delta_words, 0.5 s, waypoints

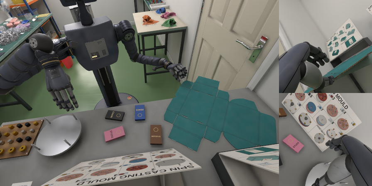R -316 392 385, 0 100 0, 44 0 -90, 96, tips 15 -12 123, 21 106 124, 4 106 125, -13 107 122, -28 104 102. L 222 598 698, 41 44 -80, -18 90 40, 35, tips 15 -21 125, 21 -72 126, 4 -71 125, -13 -71 121, -27 -73 109. Base. Camera 634, -6 71 70, 100 9 0

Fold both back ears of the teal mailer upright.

R right 0 L left 16 up 34 near 16 tipaway 12 cw 16 tipleft 4 open 1t500500500i500500499m500500500r500499500l500499500 B500500500
